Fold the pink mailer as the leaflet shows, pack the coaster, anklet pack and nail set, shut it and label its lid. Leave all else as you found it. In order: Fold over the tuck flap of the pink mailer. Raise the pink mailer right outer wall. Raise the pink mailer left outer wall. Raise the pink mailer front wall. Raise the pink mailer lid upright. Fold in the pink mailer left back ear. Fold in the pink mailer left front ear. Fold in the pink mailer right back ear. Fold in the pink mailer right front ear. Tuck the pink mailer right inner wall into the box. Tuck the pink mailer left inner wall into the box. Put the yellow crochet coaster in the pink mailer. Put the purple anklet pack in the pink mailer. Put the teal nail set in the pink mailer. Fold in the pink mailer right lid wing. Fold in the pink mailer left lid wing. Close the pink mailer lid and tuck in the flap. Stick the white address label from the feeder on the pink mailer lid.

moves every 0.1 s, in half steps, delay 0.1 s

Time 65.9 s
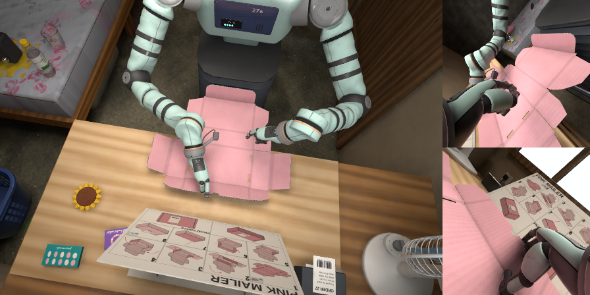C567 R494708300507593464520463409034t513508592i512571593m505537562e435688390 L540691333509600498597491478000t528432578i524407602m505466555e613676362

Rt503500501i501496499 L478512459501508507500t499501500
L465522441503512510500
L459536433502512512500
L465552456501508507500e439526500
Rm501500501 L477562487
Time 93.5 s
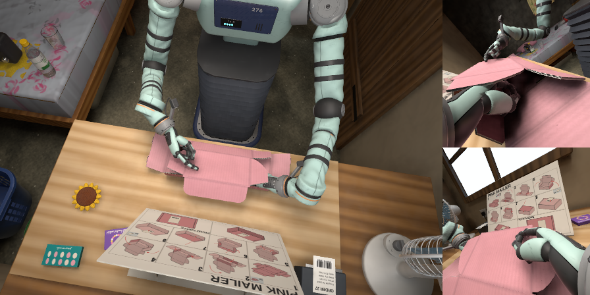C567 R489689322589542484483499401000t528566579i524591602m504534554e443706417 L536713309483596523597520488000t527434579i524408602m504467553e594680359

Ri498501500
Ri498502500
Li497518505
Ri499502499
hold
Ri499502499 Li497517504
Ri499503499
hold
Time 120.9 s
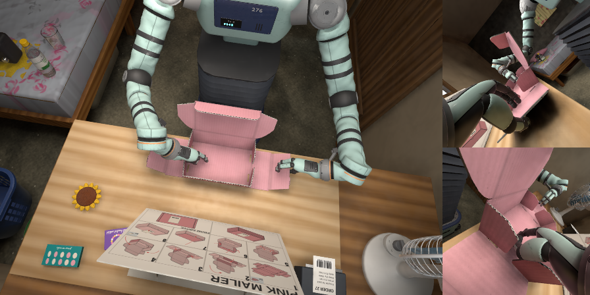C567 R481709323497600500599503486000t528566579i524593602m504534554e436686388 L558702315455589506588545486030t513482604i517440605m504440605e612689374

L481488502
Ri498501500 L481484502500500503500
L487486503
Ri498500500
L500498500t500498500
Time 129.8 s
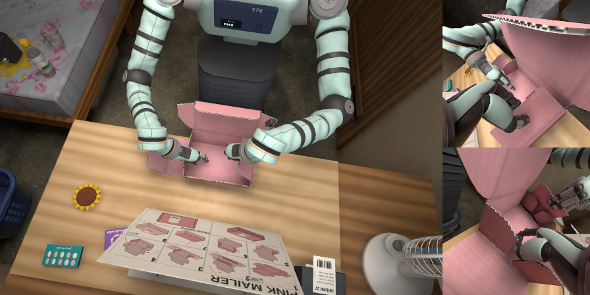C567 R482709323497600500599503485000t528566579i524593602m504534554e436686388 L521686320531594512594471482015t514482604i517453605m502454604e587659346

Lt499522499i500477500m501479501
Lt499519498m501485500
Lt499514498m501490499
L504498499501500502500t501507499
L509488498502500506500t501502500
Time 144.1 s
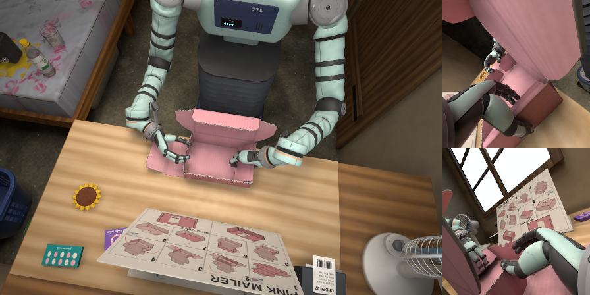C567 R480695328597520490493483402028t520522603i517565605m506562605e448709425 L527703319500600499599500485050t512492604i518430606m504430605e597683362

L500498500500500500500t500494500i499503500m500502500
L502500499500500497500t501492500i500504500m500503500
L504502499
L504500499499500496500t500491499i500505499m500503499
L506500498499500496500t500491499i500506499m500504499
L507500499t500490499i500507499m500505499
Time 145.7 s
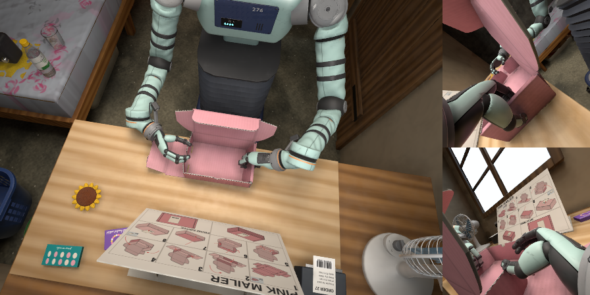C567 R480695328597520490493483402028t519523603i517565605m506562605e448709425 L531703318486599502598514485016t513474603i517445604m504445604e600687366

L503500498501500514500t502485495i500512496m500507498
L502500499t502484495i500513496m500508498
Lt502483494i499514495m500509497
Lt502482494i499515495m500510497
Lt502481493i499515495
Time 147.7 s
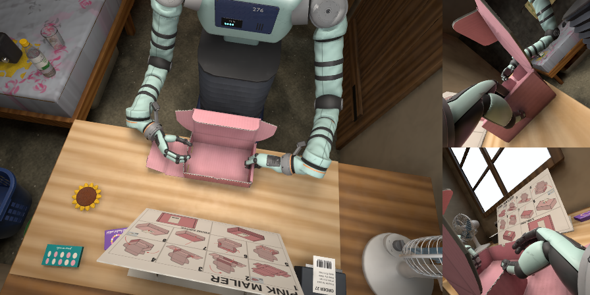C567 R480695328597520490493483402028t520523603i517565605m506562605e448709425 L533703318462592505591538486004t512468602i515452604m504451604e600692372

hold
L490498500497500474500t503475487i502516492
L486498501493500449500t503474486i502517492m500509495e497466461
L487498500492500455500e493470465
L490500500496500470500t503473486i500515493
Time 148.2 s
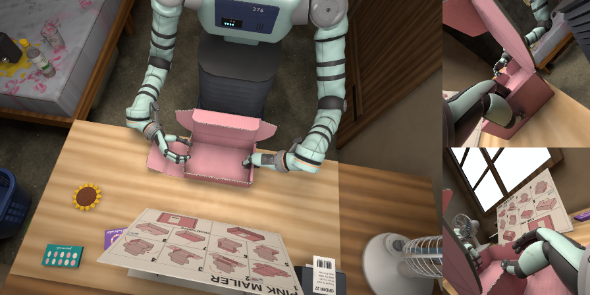C567 R480695328597520490493483402028t520523603i517565605m506562605e448709425 L532703318484599502598516485004t512469603i515453603m503452603e600688368

L493502501498500478500i502515493m501507497
L493504501498500481500
L493508501498500484500t504472485i499513494
L496510501497500487500
L496514501498500491500
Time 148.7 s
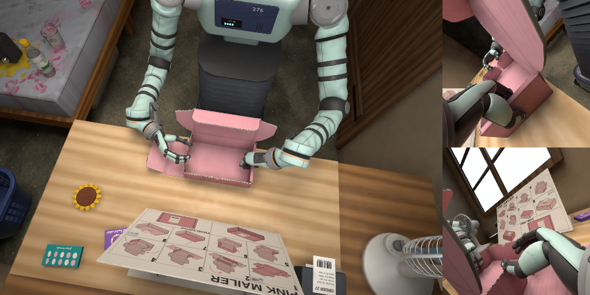C567 R480695328597520490493483402028t520523603i517565605m506562605e448709425 L532704318503600499599497485004t512469603i516454603m504453603e599683362

L496518501500500497500
L497520500502500503500t505471484i502514493
L499522498502500509500
L499526498503500508500
L499528498
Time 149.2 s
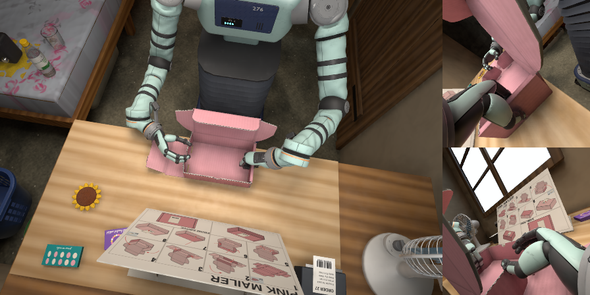C567 R480695328597520490493483402027t520524603i518565605m506562605e448709425 L532705318500600499599500485003t512470603i515454602m504454602e599684363

hold
hold
R502498499t493495501i500496500m497498500
R502484499t494501500i500492499m498496500
R497474500501500502500t496507498i500489498m498494499
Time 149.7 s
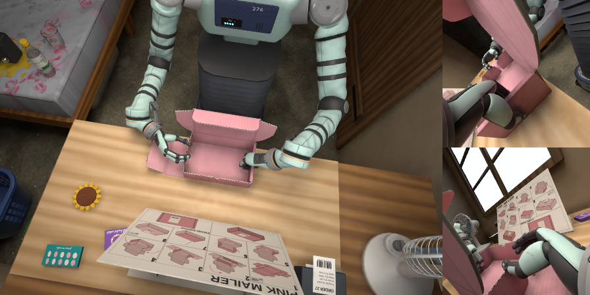C567 R480695328597521490494484402027t516522603i517563605m504561605e447709425 L532705318500600500599500485003t512470603i515455602m504454602e599684363

R487466503502500506500t499511497i500490498
R458462508505500522500t499494501i500503501m500502500 L498518501
R433464510506500536500i500506502m500504501
R453478505503498526500t499489503
hold
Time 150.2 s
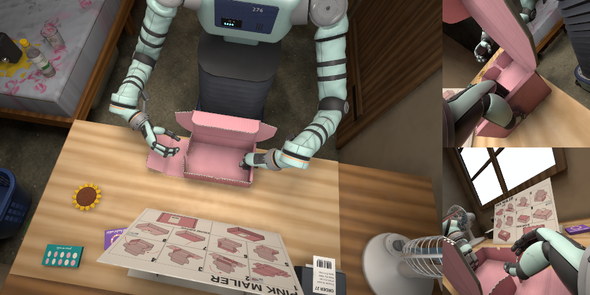C567 R470687329592539491496486401026t513521604i518560605m503560605e434704424 L532705318500600499599500485003t512470603i515454602m504454602e599684363

hold
R500498500 L500498500500500500500
hold
R500498500
L501502502
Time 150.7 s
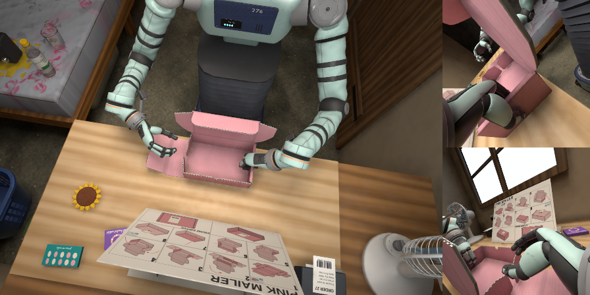C567 R470687329591540492497486401030t512518605i518561605m503561605e431703423 L532705318500600500599500485004t512470603i514454602m504453603e600684363

hold
hold
R490496500492490512500 L500510503
R474492500481478528500 L500522503
R472492500475468533500 L500524503502500499500
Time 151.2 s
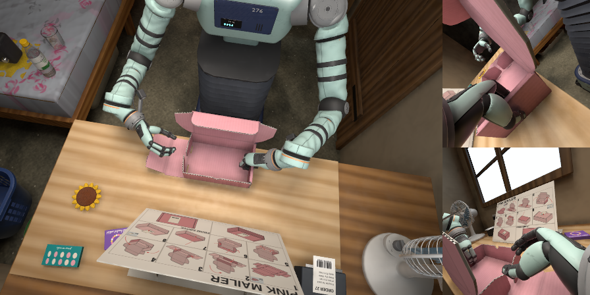C567 R467686329588548496507479402030t512518605i518561605m503561605e428700421 L532705318499600499599500485003t512469603i514454602m504453602e600684364

R476494499471462531500
R480494498467460529500 L500522500
R483494498467460529500e485474458
R483492498468460531500e486472457
R482492499470460529500
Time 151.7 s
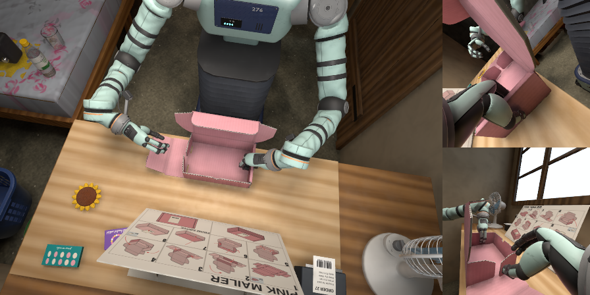C567 R461685330572570506545461420030t512518605i517561605m503561605e422694412 L532706318500600499599500485003t512469603i514454602m504453602e599684363

R483494501470460529500
R483494501468462531500
R483494501468462531500
R484494502468460528500
R484500502468460528500
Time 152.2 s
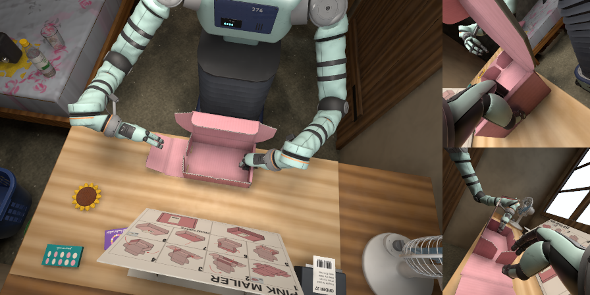C567 R456685330547588504581459457030t512518605i517561605m503561605e418685403 L532706318500600499599500485003t512469603i514454602m504453602e599684363

R481508502470462529500
R481524502479474522500e504496489
R486540501492488509500
R491534502
hold
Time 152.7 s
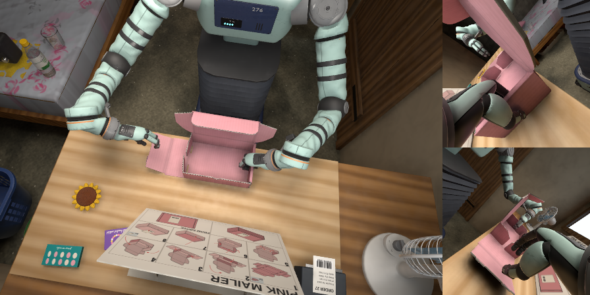C567 R451691331531595495594469486030t512518605i517561605m503561605e418682400 L532706318500600499599500485003t512469603i514454602m504453602e599684363

hold
R502498499
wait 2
R502500496
R501500494
hold
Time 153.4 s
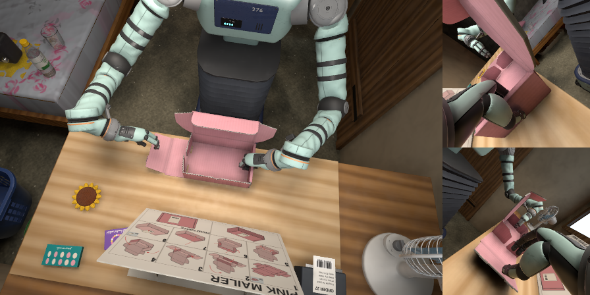C567 R451692330531595496594469485030t512518605i517561605m503561605e418683400 L532706318500600499599500485003t512469603i514454602m504453602e599684363

hold
Lt505472486m500505498
L500516503t502486495i501507498m500503499
L498512501t500501500i500500501m500501500
L498510501i500499500m500499500
R501498502498500501500 L498502501t500501500i500498500m500498500
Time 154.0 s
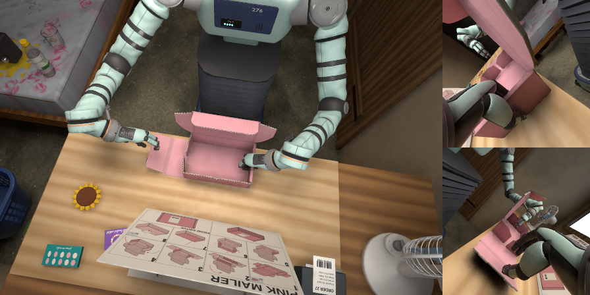C567 R450692330531595496594469485030t512518605i517561605m503561605e418683400 L531707318500600500599500485006t512472603i514453603m504453603e599684363

L498492504t500501500i500498500m500497500
L498490504t500502499i499497500m500496500
L500490503t500506500i500491501m500494501
L500490503t501506501i501491502m500494502
L500492503i503493502m500495502
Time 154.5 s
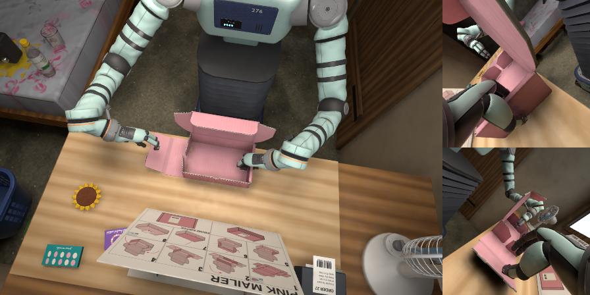C567 R450692330530595495594469486030t512518605i517561605m503561605e418683400 L531705318500600500599500485016t512476603i514448603m504447603e599684363

L501490502
L501480502501500502500m500498501
L501468502501500504500
L504454502501498507500
L502442503501500507500e502482486
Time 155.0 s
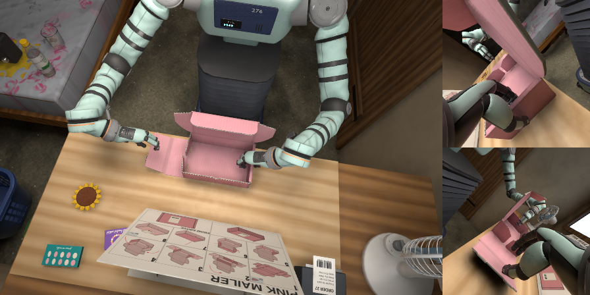C567 R450692330530595495594469486030t512518605i517561605m503561605e418683400 L531700318498600500599502485024t513480604i517443605m504443605e600682362

L501444502502500506500i501500501
L503454500502500506500
L503472500501500504500
L501490502
hold
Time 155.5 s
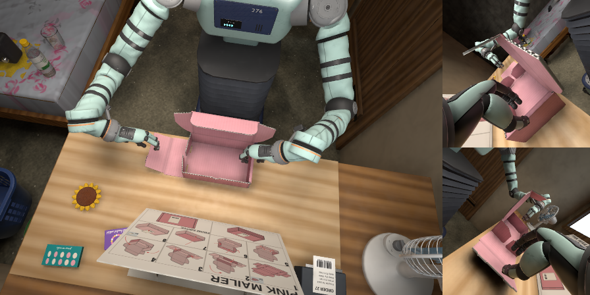C567 R450692330530595495594469486030t512518605i517561605m503561605e418683400 L531689318493600501599507485025t513480604i518443606m504443605e602677358

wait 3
L502498503
hold
L502498503
hold
hold
R498500504 L506498501502500512500t500498501i500504500m500503500
R497502505500502500500 L508500501503500526500t500496501i500506500m500505500
R499500506 L511502501505500532500t500495500m500505500
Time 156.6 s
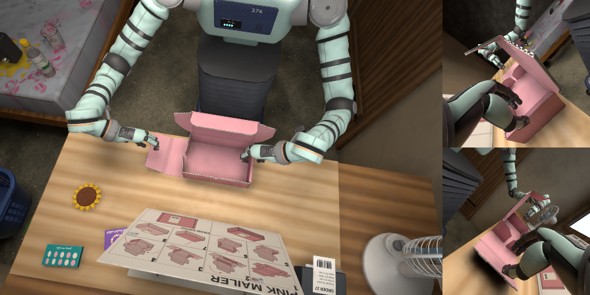C567 R450693330530595495594469485030t512518605i517561605m503561605e418683401 L531689318487599502598513485022t513479605i518444606m504444605e603678360

L512502503505502535500t500498499i500503499m500501499
L513504500505500535500t500492498i500505498m500503499
L513504500505500535500t500498500i500500499m500501500
L511504501506500536500t500497499i500502499m500501500e485534530
L511506501506500533500t501491497i499506498m500503499
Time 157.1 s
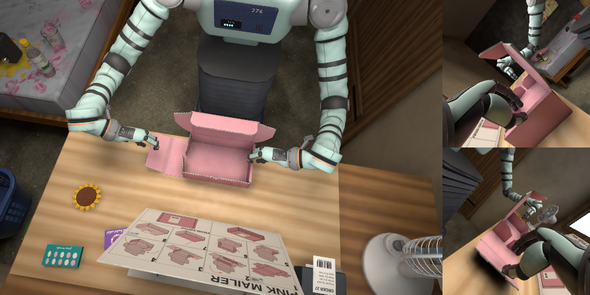C567 R450693331530595495594469485030t512518605i517561605m503561605e418684401 L534690318452588507587548487011t513472604i518450604m504448605e603690370

L508512501504500527500t502484494i499510497m500505498
L504516502503500520500t501487495
L501516502503500513500t501494498i500504499
L501514502501500507500t499510504i501493502m500496502
L501512502499500506500
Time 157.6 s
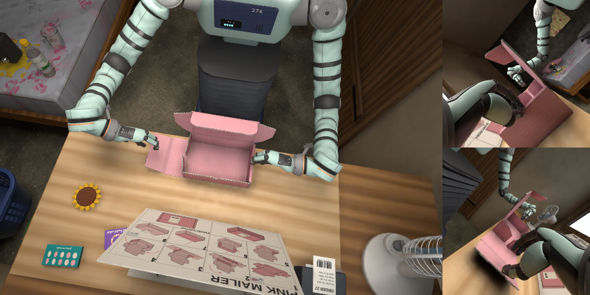C567 R450693331530595495594469485030t512518605i517561605m503561605e418684401 L534694318438578510577563488000t513463601i517455603m504453603e600694374

L500514503501500504500i500493502
L498518504501502504500i500495502
L497522502501502504500i500497501
Lm500500502
L492518503
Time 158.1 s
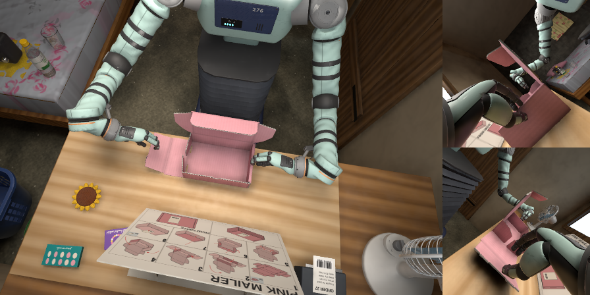C567 R450693331530595495594469485030t512518605i517561605m503561605e418683401 L535695318432573510572568488014t513473605i518446606m503446604e599695376

hold
Li500501500
Lm500503503
Li500502500
R497496500 Lm500504503
R496496501 Li500502500
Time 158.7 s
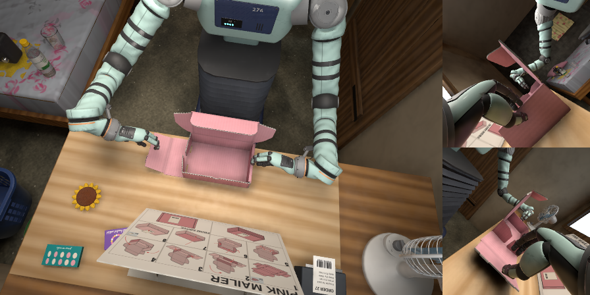C567 R450693331530595495594469485030t512518605i517561605m503561605e418683401 L535695318432573510572569488014t513473605i518447606m503446605e599695376

Li500502499
Li500502499m501504502
Li500502499
hold
hold
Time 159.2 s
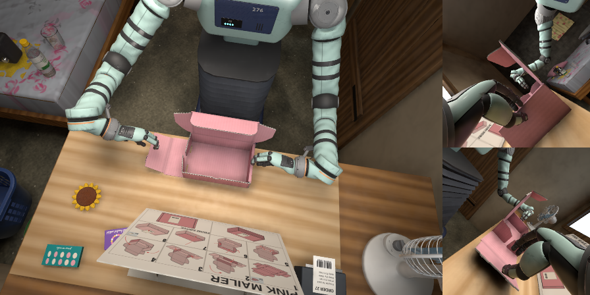C567 R450693331530595495594469485030t512518605i517561605m503561605e418683401 L535695318432573510572569488013t513473605i518449605m504447606e599695376

R497514500499500493500 Lm500504501
R496532501499500486500 Lm500505501
R496538501496500482500
R497536500496500482500
R504528499498500488500 Li500500501
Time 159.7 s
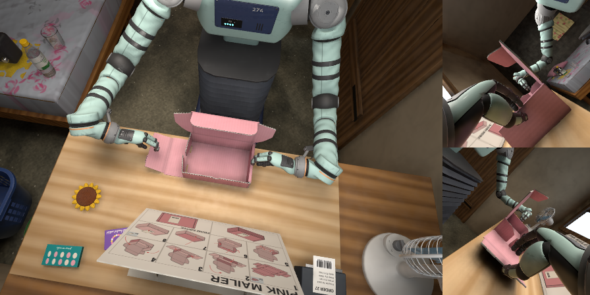C567 R450698331538592494591461485030t512518605i517561605m503561605e420687403 L535695318432573510572569488012t513473605i518449605m504447606e599695376

R516518498499500493500
R520506497 Li500499500
R523498497499500498500e518510493
R522490495 Lm500505500
R519484495500500497500 Li500499500m500506500
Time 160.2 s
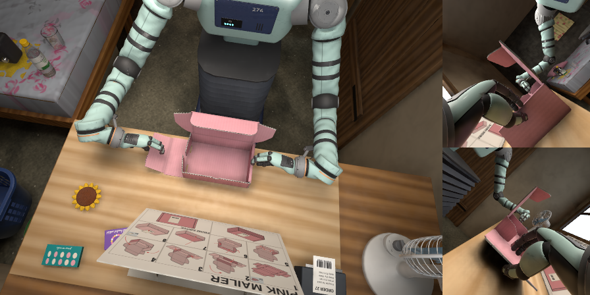C567 R454703330545589493588455486030t512518605i517561605m503561605e425691403 L535695318432573510572569488013t513473605i518449605m504447606e599695376

R518482496
R516482498
R510488500499500498500
Lm500506500
Rt500501499
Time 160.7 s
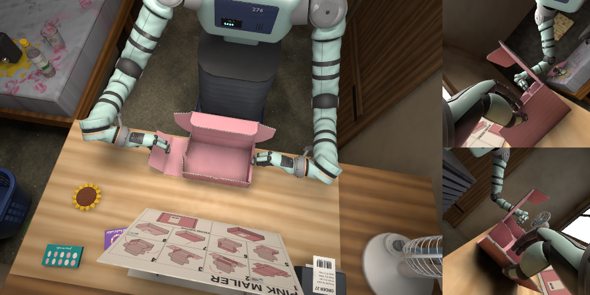C567 R459699330546589492587454486031t512517605i517561605m503561605e426691402 L535695318432573510572569488013t513473605i518448605m503448606e599695376

hold
Rt501502499
hold
R499498498503500500500t501500500i500495500m500496500
R496500498506500498500t500499500
R494502499506500498500i500494500m500495500
R494502499507500499500i500494500m500495501 Lm501507500
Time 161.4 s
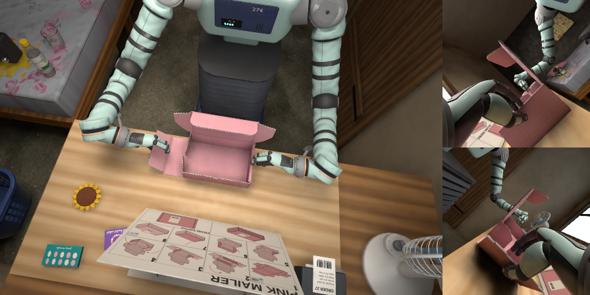C567 R458699330547588495587453485027t513517604i517557606m503557605e425690401 L535695318432573510572569488013t513473605i518448605m503448605e599695376

R494500499509500498500i500494500m500495501
R494500499509500498500i500494500m500495500 Lm501507499
R494500499507500499500i500494500m500494500 Lm500507499
R494500499507500499500i500494500m500494500
R494500499507500499500i500494500m500494500
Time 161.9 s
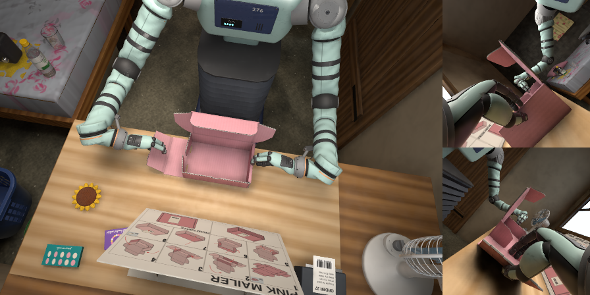C567 R457700330548588501587453482020t513517604i517548606m503550606e424688400 L535695318432573510572569488013t513473605i518448605m504448605e599695376

R494502499507500499500i500494499m500494499
R494502499507500499500t500504500i500497499m500498499
R494502499507500499500t501513498i499492497m500496498
R496500501506500498500t500503500i500499500m500498500
Rt500502500m500499500 Li500501501
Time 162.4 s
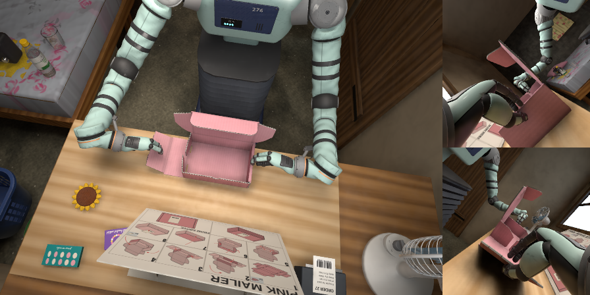C567 R456700330548587507586454479010t513520604i517541605m503544605e423687399 L535695318432573510572569488013t513473605i518448605m503448605e599695376

Rt501509498i500496498m500498499 Li500501500
Rt502522493i499486493m501493496 Lm500507500
Rt502525491i498484492m501491496
hold
Rt502522492i498485492m500492497
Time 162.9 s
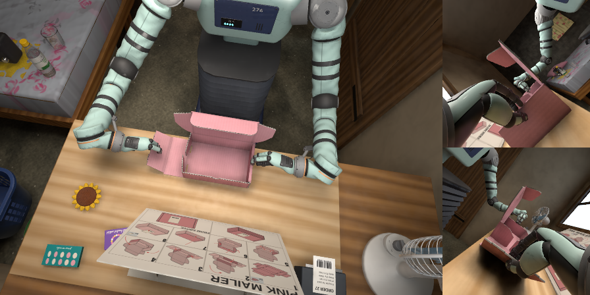C567 R456700330549587508586454478000t513527603i517538604m505541604e423686399 L535695318432573510572569488012t513473605i518449605m503448605e599695376

Rt503522491 Lm501508500
Rm498493496
hold
R503494498501500504500
R510484497502498512500t503521492 Lm500508499
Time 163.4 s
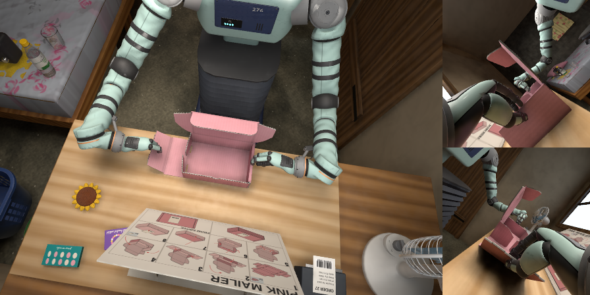C567 R456700330549587508586454478000t513528603i518537604m505540604e423686399 L535695318432573510572569488012t513473605i518449605m504448606e599695376

R518476496502498516500
R520474497504498518500t503520492i498487493
R522474495504496518500
R522476495504496518500 Li500499500
R522478495502496519500
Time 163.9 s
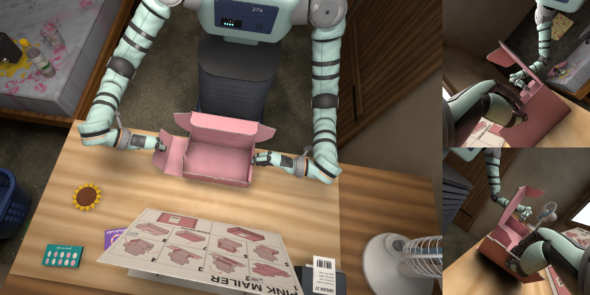C567 R460694329534593511593468480000t514528603i517538604m505539604e421682395 L535695318432573510572569488012t513473605i518449605m503448605e599695376

R525478496502496519500e506482475 Lm501508499
R526478494503498520500e507482474
R526480494505498519500
R527482496505496519500 Li500501500
R529482495502496519500
